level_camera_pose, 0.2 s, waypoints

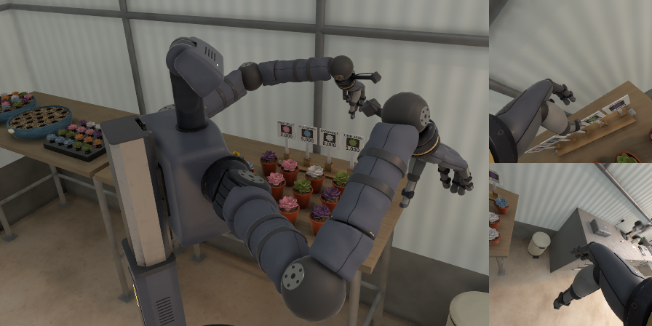R 329 486 709, 0 100 0, 90 0 45, 96, tips 15 -12 123, 21 106 124, 4 106 125, -13 107 122, -28 104 102. L 345 595 1379, 5 100 8, -52 10 -85, 39, tips 15 -18 125, 24 -71 126, 6 -73 125, -10 -40 67, -21 -39 59. Base. Camera 875, -3 49 87, 100 6 0
R582621427500600500590500545096t500500500i500500500m500500500r500500500l500500500 L586649595505600508448510415039t500500500i500500500m500500500r500500500l500500500 B500500500

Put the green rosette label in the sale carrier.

R582622427 L586652596505600508448510415022t500490500i500508500m500508500
